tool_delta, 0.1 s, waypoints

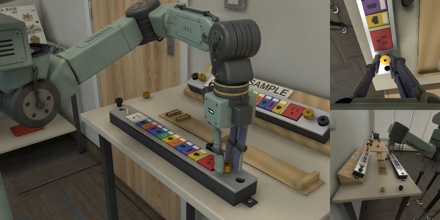R 116 375 591, 0 100 0, 90 0 44, 22. Base. Camera 438, -1 40 92, 100 2 0

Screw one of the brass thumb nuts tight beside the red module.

R500502500500500544490 B500500500
